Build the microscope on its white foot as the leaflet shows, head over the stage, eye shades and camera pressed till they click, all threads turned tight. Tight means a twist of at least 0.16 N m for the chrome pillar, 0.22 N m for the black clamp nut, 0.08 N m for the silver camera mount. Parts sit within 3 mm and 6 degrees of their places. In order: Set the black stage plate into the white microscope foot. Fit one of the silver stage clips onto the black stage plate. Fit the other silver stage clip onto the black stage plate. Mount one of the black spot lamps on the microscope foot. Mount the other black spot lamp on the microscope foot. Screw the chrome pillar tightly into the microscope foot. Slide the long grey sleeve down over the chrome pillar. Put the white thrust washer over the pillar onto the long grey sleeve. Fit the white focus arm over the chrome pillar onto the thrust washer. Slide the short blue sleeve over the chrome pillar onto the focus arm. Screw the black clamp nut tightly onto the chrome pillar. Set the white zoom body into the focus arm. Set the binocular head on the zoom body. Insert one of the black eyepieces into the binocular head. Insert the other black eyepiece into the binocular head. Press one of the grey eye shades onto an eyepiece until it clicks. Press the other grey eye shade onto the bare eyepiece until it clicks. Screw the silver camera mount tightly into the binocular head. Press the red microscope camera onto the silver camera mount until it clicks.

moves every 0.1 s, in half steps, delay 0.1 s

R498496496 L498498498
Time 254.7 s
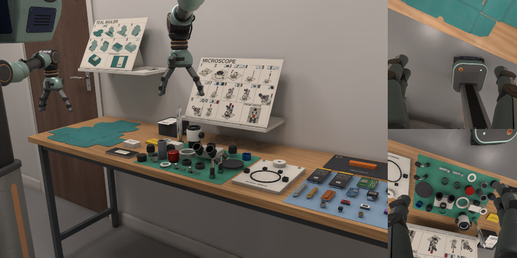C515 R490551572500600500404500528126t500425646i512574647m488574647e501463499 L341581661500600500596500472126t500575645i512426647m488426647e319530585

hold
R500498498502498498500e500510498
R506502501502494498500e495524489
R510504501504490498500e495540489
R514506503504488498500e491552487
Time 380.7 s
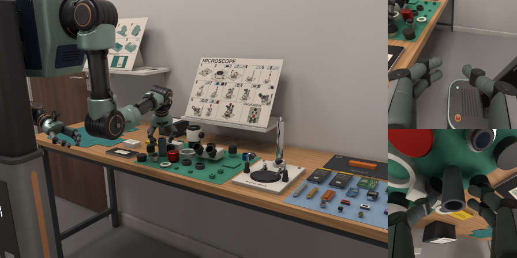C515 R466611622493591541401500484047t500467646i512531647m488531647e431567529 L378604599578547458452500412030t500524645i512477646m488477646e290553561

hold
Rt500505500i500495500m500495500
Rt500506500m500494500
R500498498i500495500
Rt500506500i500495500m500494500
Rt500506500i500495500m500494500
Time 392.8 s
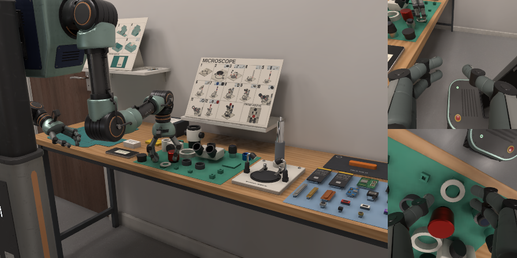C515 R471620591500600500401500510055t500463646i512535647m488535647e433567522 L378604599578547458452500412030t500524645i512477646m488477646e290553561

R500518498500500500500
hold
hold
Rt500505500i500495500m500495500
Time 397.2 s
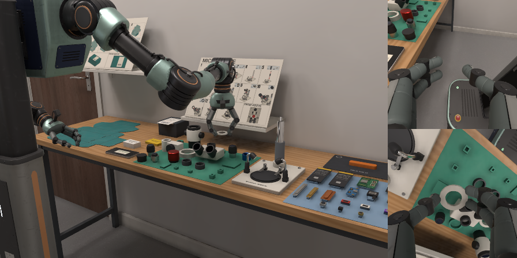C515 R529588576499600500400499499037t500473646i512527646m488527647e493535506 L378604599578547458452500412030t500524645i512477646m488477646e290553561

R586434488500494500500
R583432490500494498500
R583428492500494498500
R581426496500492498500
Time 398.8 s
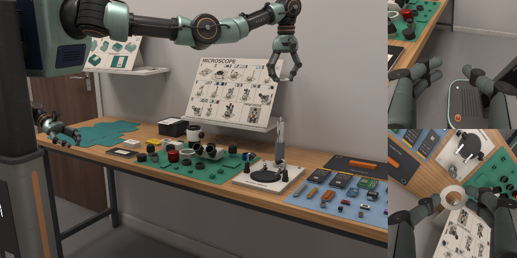C515 R581541575498600501401498484036t500474645i512527646m488527647e510500547 L378604598578547458452500412030t500524645i512477646m488477646e290553560

hold
R496496500
R494494499
hold
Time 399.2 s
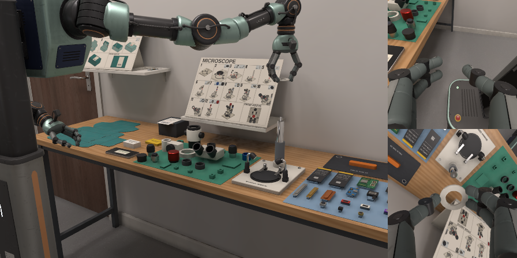C515 R581541575498600500401499484037t500474646i512527646m488528647e510500547 L378604599578547458452500412030t500524645i512477646m488477646e290553560

hold
hold
R496500500 L498502500
R496510500e500516500 L498512500e500514500
R496526500e500532500 L498528500e500530500
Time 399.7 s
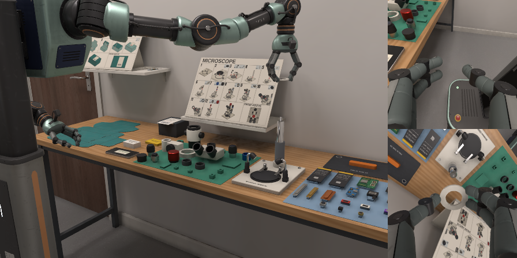C515 R581541575499600500401499484037t500474646i512527646m488528647e509501547 L378604599578547458452500412030t500524645i512477646m488477646e290553561

R496540498e500544500 L498542500e500542500
R496550498e500548500 L498552500e504546500
R496550498e500548500 L498550498e504546500
R498544500e500544500 L498544498e502544500
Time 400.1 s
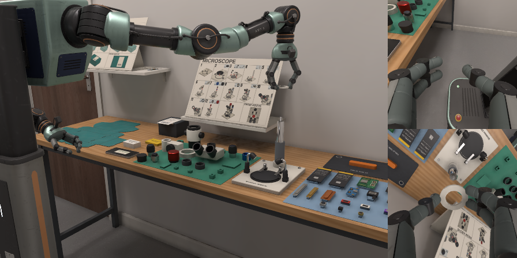C515 R581550575498600500401499484037t500474646i512527646m488528647e509509547 L378613599578547458452500412030t500524645i512477646m488477646e290561561

R498540500e500544502 L496544498e500544500
R496542500e500546502 L496546500e500546502
R496542500e500546500 L496544500e500546502
R496540500e500544500 L498542500e500544502
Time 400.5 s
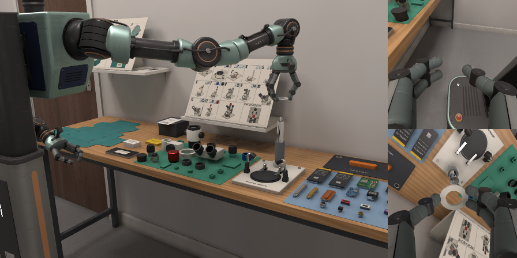C515 R581560575499600500401499484037t500474646i512527646m488528647e509519547 L378622598578547458452500412030t500524645i512477646m488477646e290570560

R498532500e500538502 L498534500e498540500
R496520498e500530502 L498522500e494534501
hold
hold
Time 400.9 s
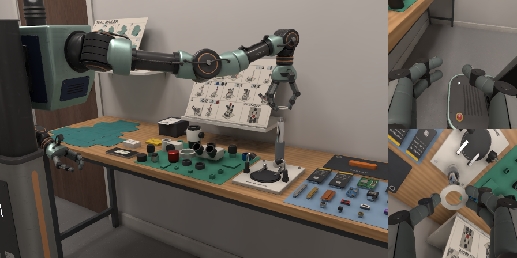C515 R581568575498600500401499484037t500474646i512527646m488528647e509527547 L378630599578547458452500412030t500524645i512477646m488477646e290579561

hold
hold
hold
R498510500
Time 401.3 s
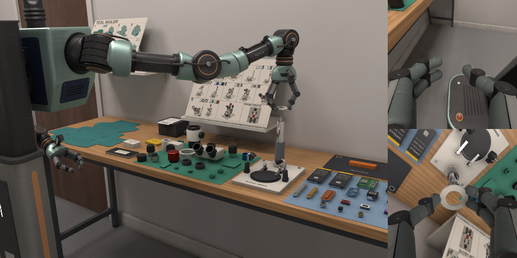C515 R581567575499600500401499484037t500474646i512527646m488528647e510527547 L378630599578547458452500412030t500524645i512477646m488477646e289579561

R498518500
R498516500
hold
hold
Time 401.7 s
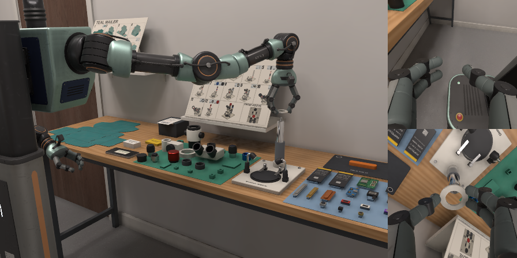C515 R581571575498600500401498484037t500474646i512527646m488528647e509528547 L378630599578547458452500412030t500524645i512477646m488477646e289579561

hold
R494510499
R494526499
R494532497498500498500
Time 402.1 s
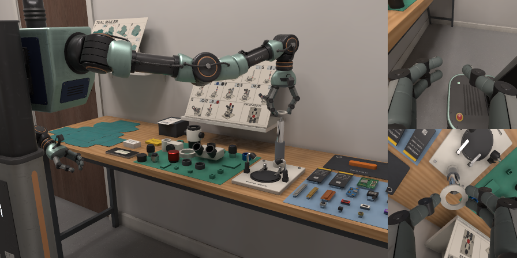C515 R581572575498600500401499484037t500474646i512527646m488528647e509529546 L378630599578547458452500412030t500524645i512477646m488477646e289579561

R494526497
R494522497
R496516498
R498516500
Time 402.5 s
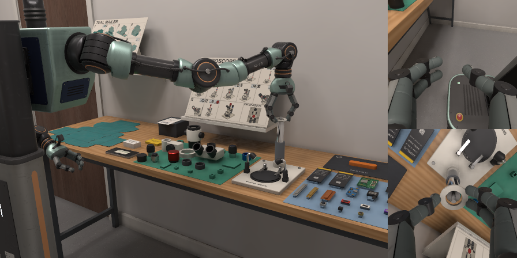C515 R580578575499600499401499484037t500474646i512527646m488528647e509534545 L378630599578547458452500412030t500524645i512477646m488477646e289579561

R496522500
R496536500
R498548500
R498554500
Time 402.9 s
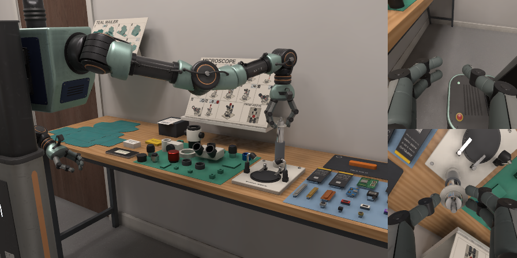C515 R580585575499600500401499484037t500474646i512527646m488528647e508536544 L378630599578547458452500412030t500524645i512477646m488477646e289579561

R498552500
R496544500
R496534500
R498516498
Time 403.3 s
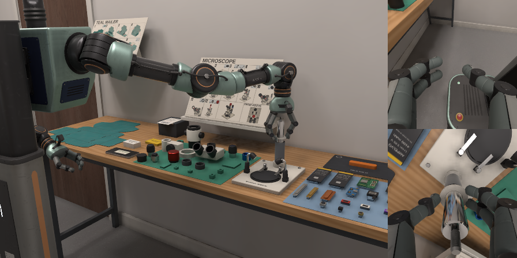C515 R580596575499600500401499484037t500474646i512527646m488528647e507538545 L378630599578547458452500412030t500524645i512477646m488477646e289579561

hold
R498496500
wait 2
Rt500506499i500495499m500494499
Rt500502500i500498500m500498500
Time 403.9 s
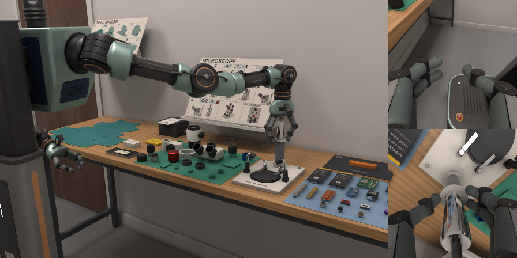C515 R580597575499600500401499484037t500474646i512527647m488528647e507538546 L378630599578547458452500412030t500524645i512477646m488477646e290579561

Rt500499500i500501500m500501500
Rt500498500i500502500m500502500
Rt500497500i500504500m500504500
Rt500496500i500504500m500505500
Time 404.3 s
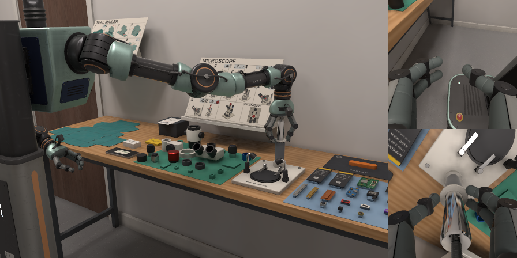C515 R580597575499600500401499484040t500472646i512529647m488529647e507538546 L378630599578547458452500412030t500524645i512477646m488477646e290579561

Rt500493500i500505500m500505500
hold
Rt500497500i500502500m500501500
hold
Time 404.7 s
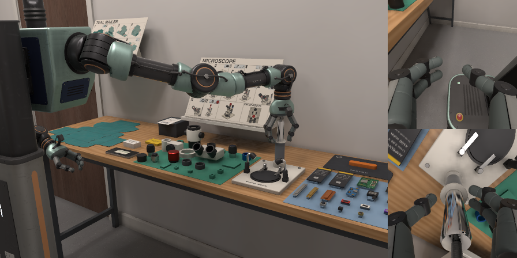C515 R580597575499600500401499484051t500466646i512533647m488534647e507538546 L378630599578547458452500412030t500524645i512477646m488477646e290579561

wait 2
R494486499t500492500i500508500m500508500
R492476503502500500500t500484500i500516500m500516500
R491476507t500482500i500518500m500518500
R489482511502500498500
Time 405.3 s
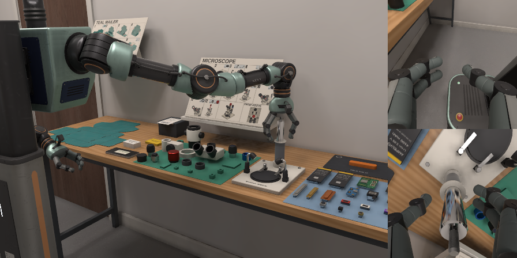C515 R580595576499600500401499484071t500455646i512543647m488543647e507539545 L378630599578547458452500412030t500524645i512477646m488477646e290579561

R491490511t500494499m500506499
R494496503
hold
hold
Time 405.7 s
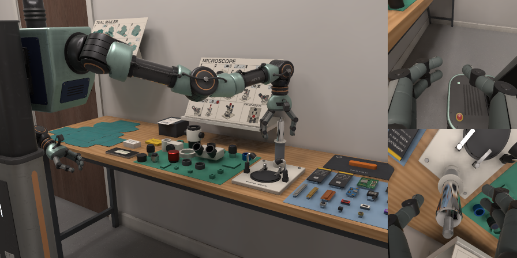C515 R579593577500600501401500484089t500447645i512552647m488552647e506540544 L378630599578547458452500412030t500524645i512477646m488477646e290579561

hold
R498486500e500488502 L498490498e502490500
R498470500e500472502 L498474500e502474500
R496456500e500458502 L498458500e500460500
R496446498e500452500 L498448500e498454502
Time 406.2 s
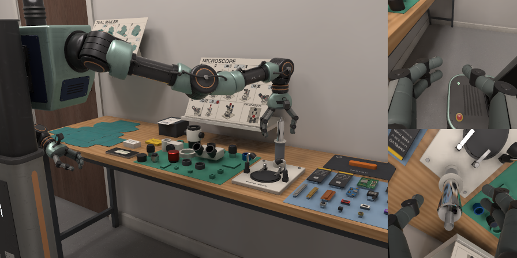C515 R579591578500600501401500484089t500446645i512552647m488552647e507538544 L378627599578547458452500412030t500524645i512477646m488477646e290577561

R496442498e502452500 L498444498e496454502
R498446500e502452502 L498448498e496456502
R498454500e500454502 L498454500e500458502
R496468500e500458502 L498470500e506462501
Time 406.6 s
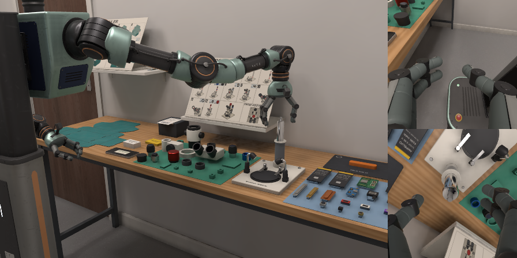C515 R579580577500600501401500484089t500446645i512552647m488552647e507528544 L378616598578547458452500412030t500524645i512477646m488477646e289567561

Re498476502 L498486500e506476501
hold
R496498498
hold
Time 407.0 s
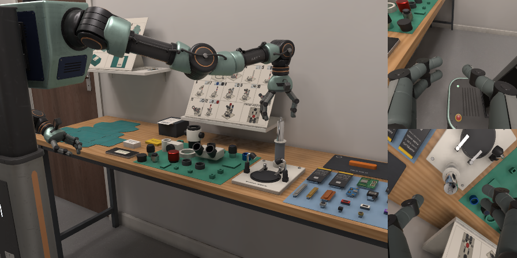C515 R579576577500600501401500484089t500446645i512552647m488552647e506523544 L378613599578547458452500412030t500524645i512477646m488477646e290561561

hold
R477504506502496500500
R453514514504490500500
R428528521504482500500
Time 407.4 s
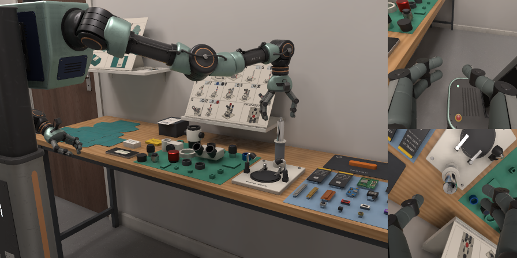C515 R577576578500600501401500483089t500446645i512552647m488552647e506525542 L378613599578547458452500412030t500524645i512477646m488477646e290561560

R411532526504478502500
R401536531506476503500
R396534534506476503500
R396532538506476503500
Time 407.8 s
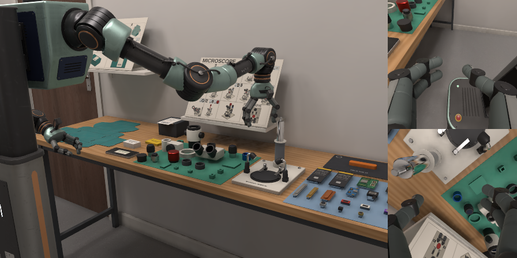C515 R560583584499600504405500469089t500446645i512552647m488552647e501538531 L378612598578547458452500412030t500524645i512477646m488477646e290561560

R398530541504476502500
R400528543504478502500
R399526545504478500500
R397524546504476500500
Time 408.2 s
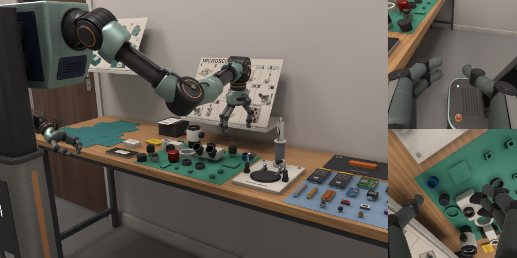C515 R539590592497600507412501453089t500446645i512552647m488552647e493548526 L378612599578547458452500412030t500524645i512477646m488477646e290562561

R399520545502478502500
R397520544502478502500
R400520541502478502500
R398520539504476504500
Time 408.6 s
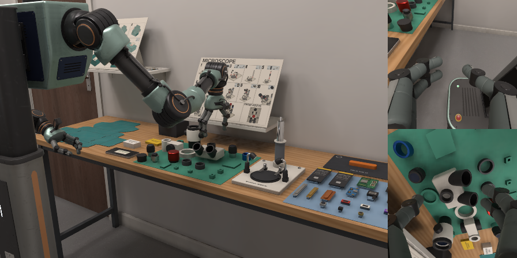C515 R518596602496600508421501439089t500446645i512552647m488552647e482558531 L378612599578547458452500412030t500524645i512477646m488477646e290562561

R396520538504476504500
R398520541502478504500
R402520543500480504500
R417520550498482500500
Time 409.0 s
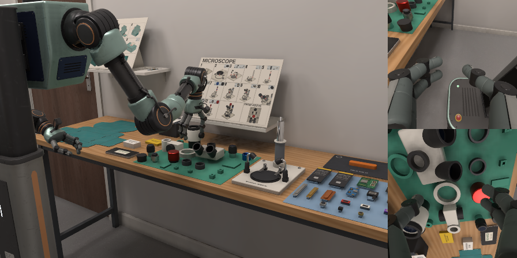C515 R496600611492599509432501426089t500446645i512552647m488552647e466567539 L378612599578547458452500412030t500524645i512477646m488477646e290562561

R436520558494488495500
R456518564493494491500
R466518567491498487500
R474514558493500487500
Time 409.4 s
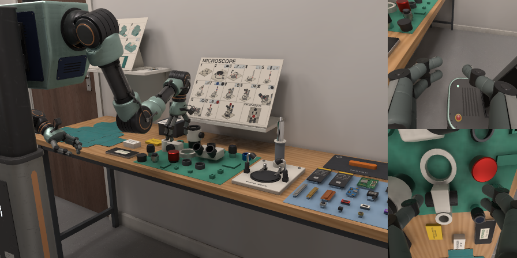C515 R482605623493600504440499420089t500446645i512552647m488552647e449569553 L378613599578547458452500412030t500524645i512477646m488477646e290562561

R482510544495500489500
R492506523
hold
hold
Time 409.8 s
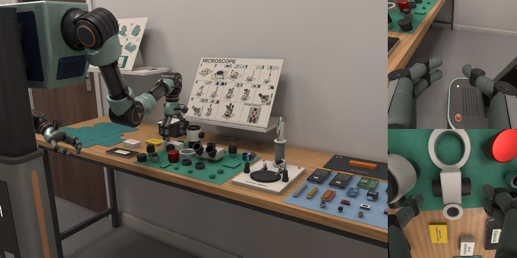C515 R478608633501600500440500420089t500446645i512552647m488552647e442566564 L378613599578547458452500412030t500524645i512477646m488477646e290561560

hold
hold
hold
hold
R502500496
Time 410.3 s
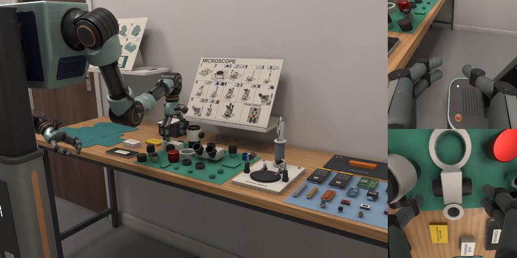C515 R478608633501600500440500420089t500446645i512552647m488552647e442566564 L378613599578547458452500412030t500524645i512477646m488477646e290561560

hold
hold
hold
R498522500
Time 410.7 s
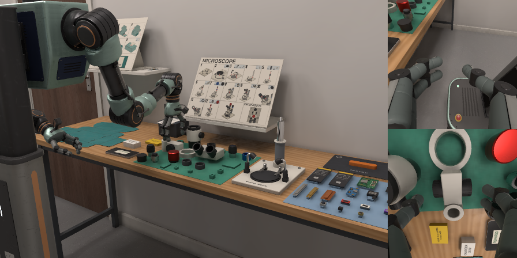C515 R478608633500600500440500420089t500446645i512552647m488552647e442566563 L378612599578547458452500412030t500524645i512477646m488477646e290561560

R498546502498498502500
R498554500
R500544500
R500528498
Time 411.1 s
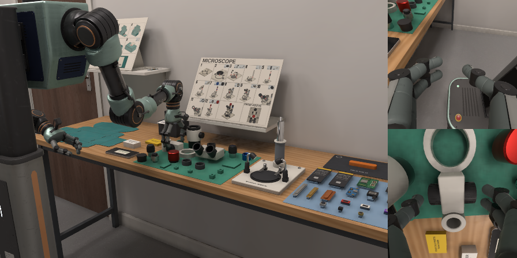C515 R478617633500600499441499420089t500446645i512552647m488552647e442566563 L378613599578547458452500412030t500524645i512477646m488477646e290561560

hold
hold
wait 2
Rt500508500i500496500m500496500
Rt500509500m500495500
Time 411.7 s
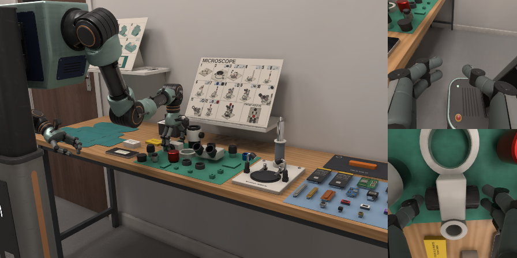C515 R478620633500600499440499420089t500447645i512552647m488552647e442566563 L378612599578547458452500412030t500524645i512477646m488477646e290561560

Ri500495500m500495500
Rt500502500i500495500m500495500
Rt500495500i500495500m500495500
Ri500495500m500495500
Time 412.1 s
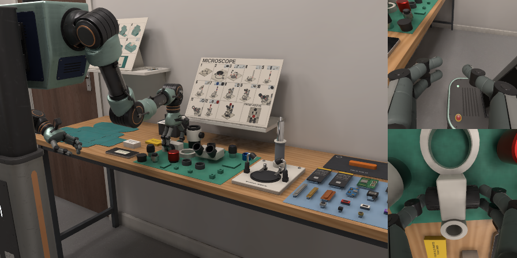C515 R478620633500600499440499420076t500454645i512547647m488547646e442566563 L378612599578547458452500412030t500524645i512477646m488477646e290561560

Ri500495500m500495500
Ri500499500m500499500
Rt500511500i500493500m500493500
Rt500526497i500483498m500483498
Rt500539492i500472495m500472495
Rt500539490i500469494m500469494
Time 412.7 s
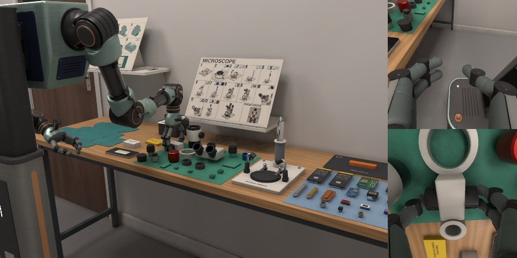C515 R478620633500600499440499420072t500454645i512543647m488543647e442566563 L378612599578547458452500412030t500524645i512477646m488477646e290562561

Rt500541488i500466492m500466492
Rt500541488
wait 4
R498496498
hold
hold
R498478504504500500500
R497458508506500501500
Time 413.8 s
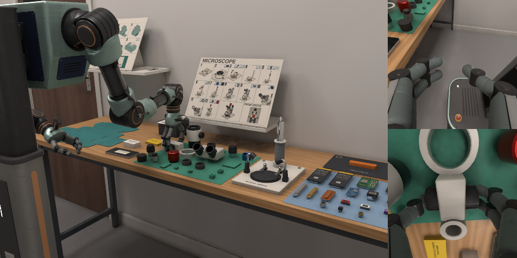C515 R478620633499600499440499420069t500456645i512542647m488542646e442566563 L378613599578547458452500412030t500524645i512477646m488477646e290561560

R501428514510502503500
R507408513512508503500
R522404496514518501500
R539420474512528497500
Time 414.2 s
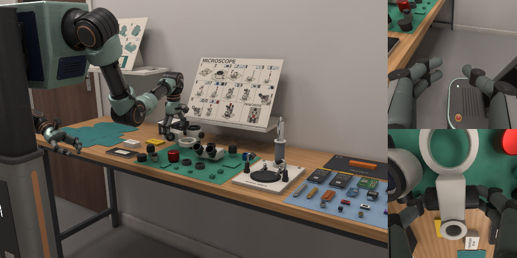C515 R479605636498600507437504422069t500456645i512542647m488542646e443566564 L378612599578547458452500412030t500524645i512477646m488477646e290561560

R550438459511532493500
R555452451511534493500
R557458449509536493500
R561458452509538493500
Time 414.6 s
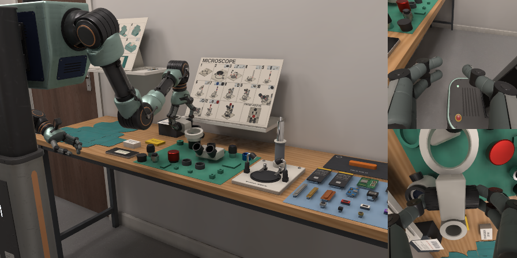C515 R490593628505599514421513440069t500456645i512542647m488542646e451568557 L378612599578547458452500412030t500524645i512477646m488477646e290561560

R564458456509536493500
R568458458509536495500
R574456461510536497500
R578456463510536497500
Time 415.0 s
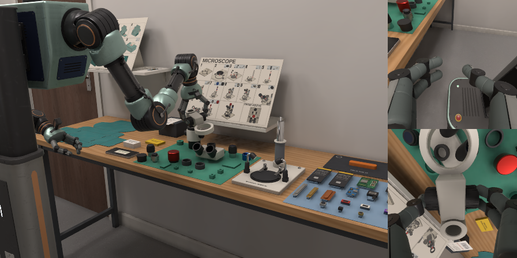C515 R504585619513597518409519464069t500456645i512542647m488542646e463567547 L378612599578547458452500412030t500524645i512477646m488477646e290561560

R581456468512534499500
R587456472514534499500
R591456470514536499500
R590458466512534501500
